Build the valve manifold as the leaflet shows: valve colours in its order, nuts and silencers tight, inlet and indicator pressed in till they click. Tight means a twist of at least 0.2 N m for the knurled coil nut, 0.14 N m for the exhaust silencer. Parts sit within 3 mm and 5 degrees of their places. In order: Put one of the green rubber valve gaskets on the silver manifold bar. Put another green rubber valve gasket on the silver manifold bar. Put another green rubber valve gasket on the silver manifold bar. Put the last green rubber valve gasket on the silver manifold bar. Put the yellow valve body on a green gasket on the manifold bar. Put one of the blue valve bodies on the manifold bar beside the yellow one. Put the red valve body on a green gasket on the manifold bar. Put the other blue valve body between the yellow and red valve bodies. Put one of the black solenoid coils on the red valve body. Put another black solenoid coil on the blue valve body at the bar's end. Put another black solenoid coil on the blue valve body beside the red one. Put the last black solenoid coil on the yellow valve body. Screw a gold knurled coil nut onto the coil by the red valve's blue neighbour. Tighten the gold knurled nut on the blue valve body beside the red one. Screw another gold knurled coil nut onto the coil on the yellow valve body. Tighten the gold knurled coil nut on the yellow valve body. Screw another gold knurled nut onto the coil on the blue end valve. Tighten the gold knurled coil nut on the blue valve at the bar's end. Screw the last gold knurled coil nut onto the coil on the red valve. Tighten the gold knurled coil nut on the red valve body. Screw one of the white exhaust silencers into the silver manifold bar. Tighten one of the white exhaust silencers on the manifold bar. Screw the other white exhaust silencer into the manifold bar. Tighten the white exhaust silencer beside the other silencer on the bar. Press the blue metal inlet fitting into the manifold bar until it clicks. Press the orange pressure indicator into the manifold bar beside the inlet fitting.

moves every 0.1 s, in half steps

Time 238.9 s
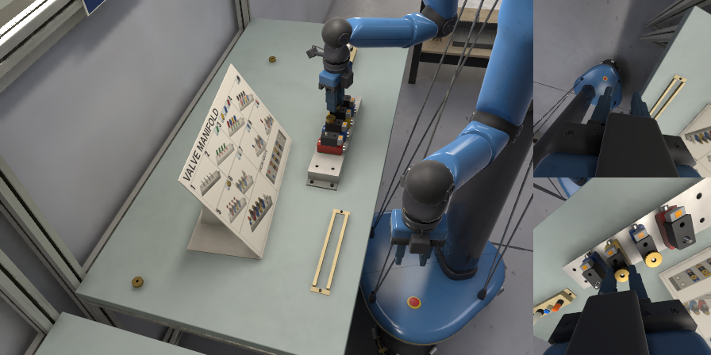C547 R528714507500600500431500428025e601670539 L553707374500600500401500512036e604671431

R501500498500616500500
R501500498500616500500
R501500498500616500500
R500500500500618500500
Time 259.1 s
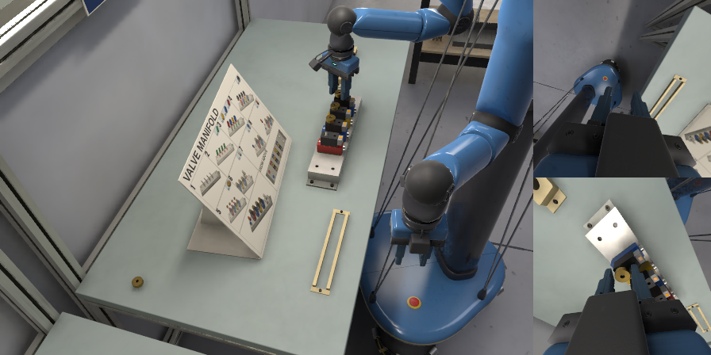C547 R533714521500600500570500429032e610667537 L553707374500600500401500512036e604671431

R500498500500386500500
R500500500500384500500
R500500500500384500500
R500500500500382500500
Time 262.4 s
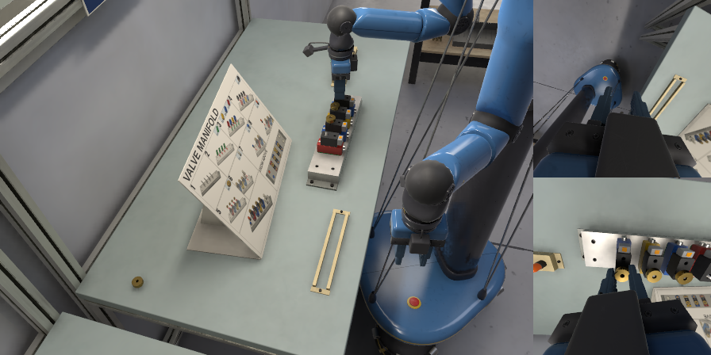C547 R533713521500600500495500400025e610667537 L553707374500600500401500512036e604671431

hold
R500500500500502500500
R500500500500536500500
R500500500500582500500
R500500500500608500500
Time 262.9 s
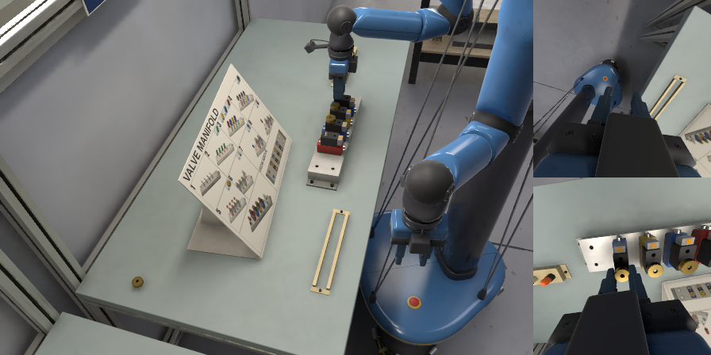C547 R533713521500600500466500406024e610667537 L553707374500600500401500512036e604671431

R500500500500614500500
R500500500500616500500
R500500500500616500500
R500500500500616500500
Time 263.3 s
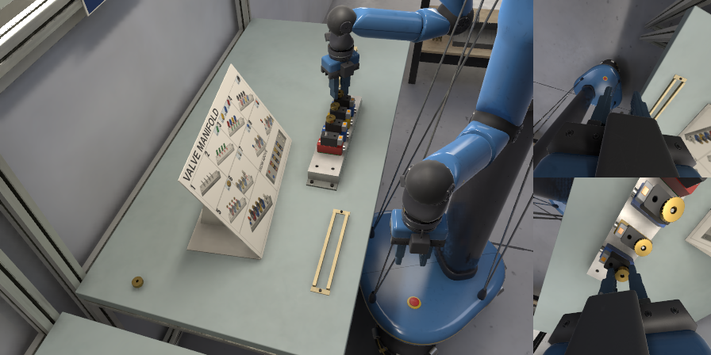C547 R533713521500600500406500466024e610667537 L553707374500600500401500512036e604671431

R498500499500618500500
R498500499500618500500
R498500499500616500500
R498500499500616500500
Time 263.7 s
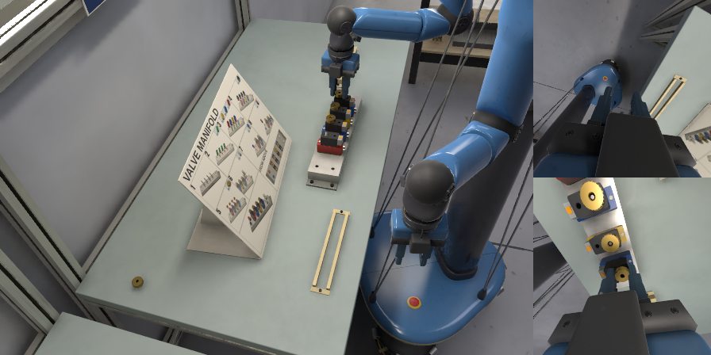C547 R533713521500600500415500552024e610667537 L553707374500600500401500512036e604671431

R498500499500616500500
R498500499500616500500
R498500499500616500500
R498500499500616500500
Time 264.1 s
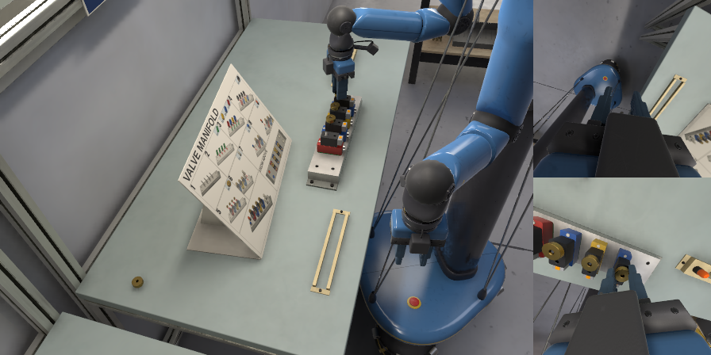C547 R533713521500600500486500599024e610667537 L553707374500600500401500512036e604671431

R498500499500616500500
R498500499500616500500
R498500499500616500500
R499500502500616500500
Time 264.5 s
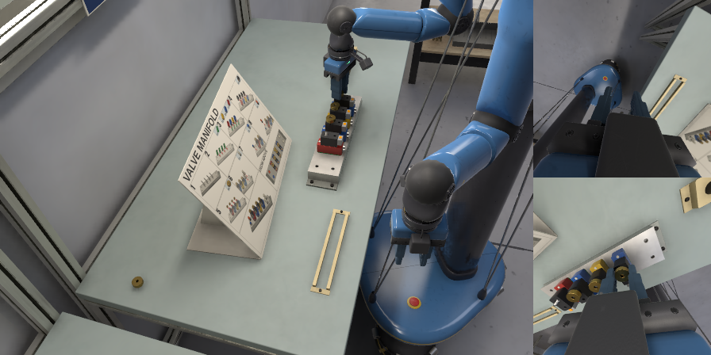C547 R533713521500600500567500574024e610667537 L553707374500600500401500512036e604671431

R499500502500618500500
R499500502500618500500
R500500500500616500500
R500500500500616500500
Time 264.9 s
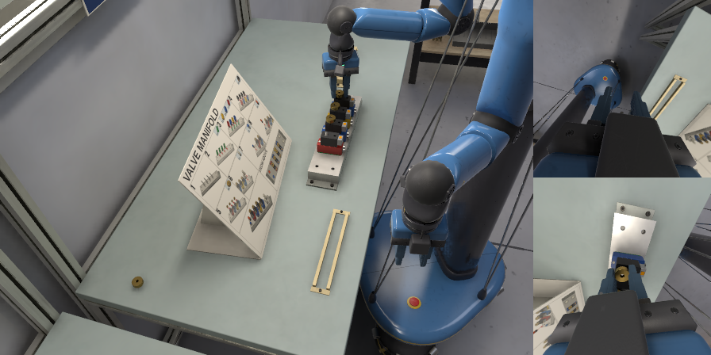C547 R533714520500600500600500494024e610667537 L553707374500600500401500512036e604671431

R500500500501616498500
R500500500501616498500
R500500500500616500500
R500500500500582500500
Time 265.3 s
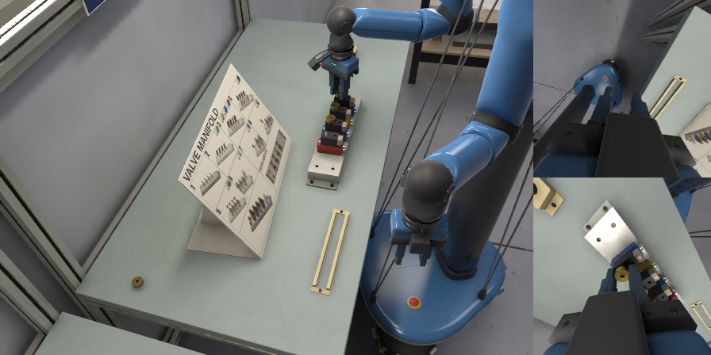C547 R533714521500600500559500419024e610667537 L553707374500600500401500512036e604671431

R500500500500534500500
hold
hold
R500500500500500500510
R500500500500500500508
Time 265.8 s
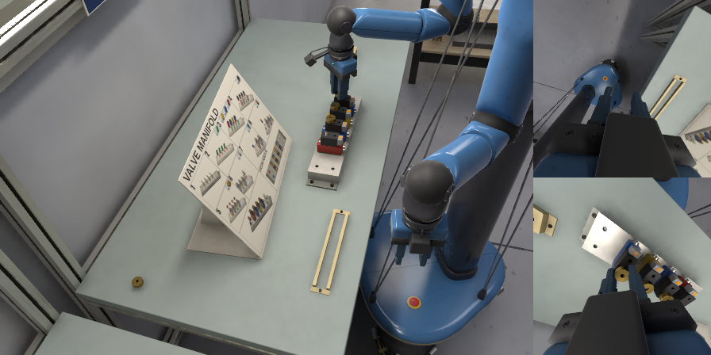C547 R533714521500600500546500411024e610667537 L553707374500600500401500512036e604671431

hold
hold
hold
hold
R500500500500484500500
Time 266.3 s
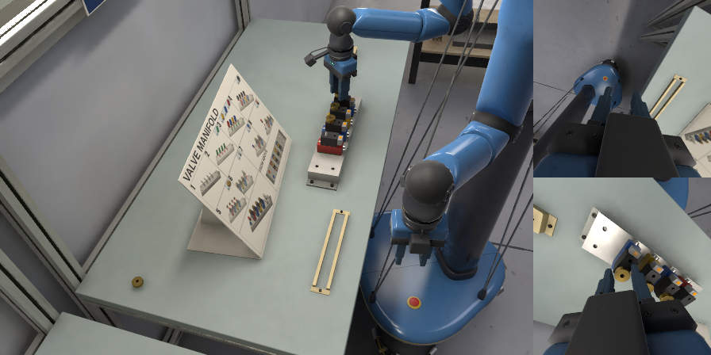C547 R533714521500600500546500411032e610667537 L553707374500600500401500512036e604671431

R500500500500440500500
R500500500500402500500
R500498500500388500500
R500498500500384500500
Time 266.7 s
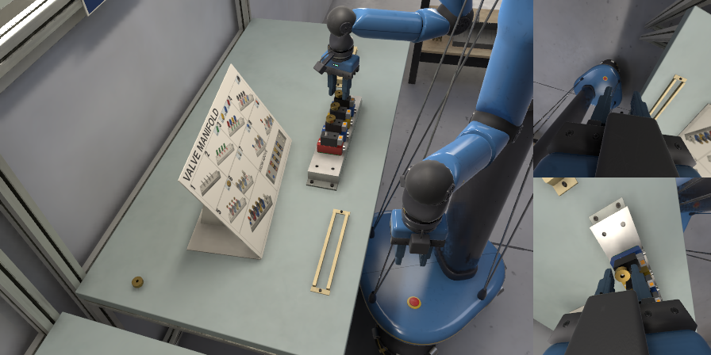C547 R533714521500600500589500455032e610667537 L553707374500600500401500512036e604671431

R500500500500384500500
R500500500500384500500
R500500500500384500500
R500500500500384500500
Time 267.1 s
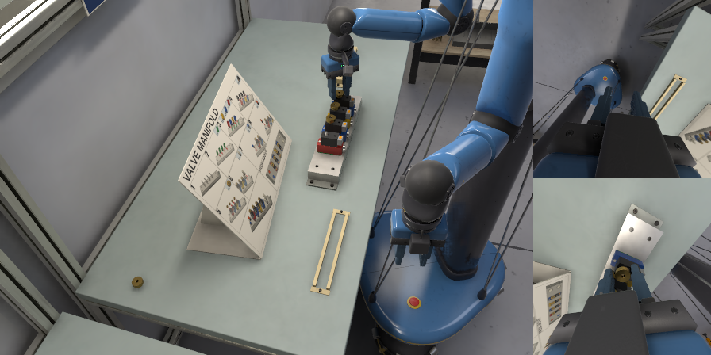C547 R533714520500600500591500541032e610667537 L553707374500600500401500512036e604671431

R500500500500384500500
R500500500500384500500
R502498501500384500500
R502498501500384500500
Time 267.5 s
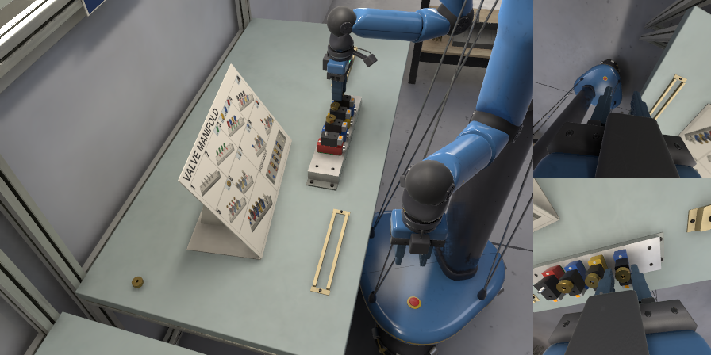C547 R533714521500600500526500597032e610667537 L553707374500600500401500512036e604671431

R500500500500384500500
R500500500500384500500
R500500500500384500500
R500500500500384500500
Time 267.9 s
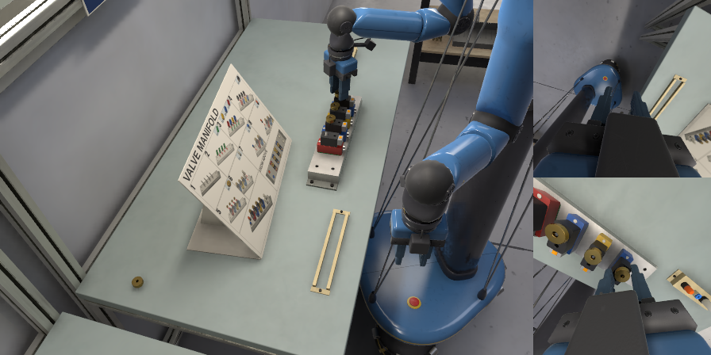C547 R533714521500600500451500587032e610667537 L553707374500600500401500512036e604671431

R500500500500384500500
R500500500500384500500
R500500500502384501500
R500498500502384501500
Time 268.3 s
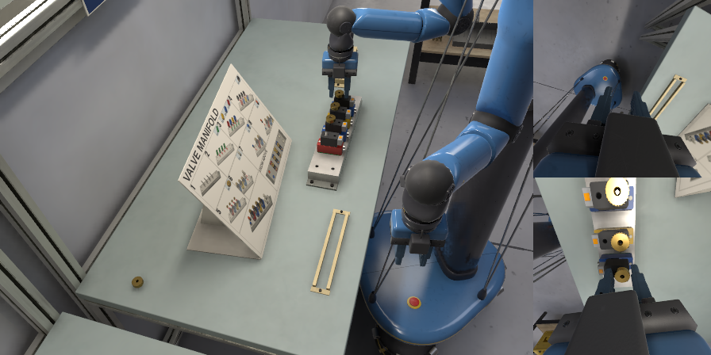C547 R533714521500600500400500506032e610667537 L553707374500600500401500512036e604671431

R500498500500382500500
R500500500500382500500
R500500500500384500500
R500500500500384500500
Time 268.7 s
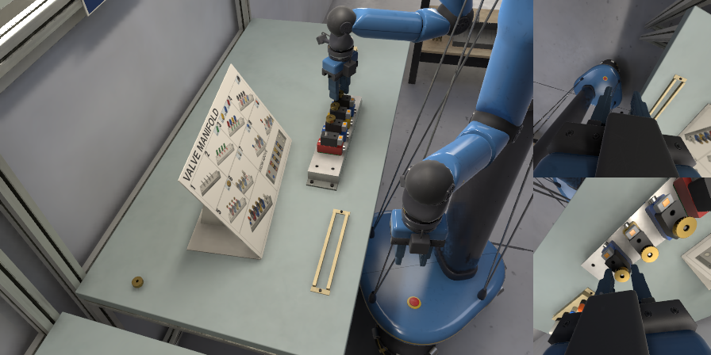C547 R533714521500600500432500426032e610667537 L553707374500600500401500512036e604671431

R500500500500384500500
R500500500500400500500
R500500500500442500500
hold
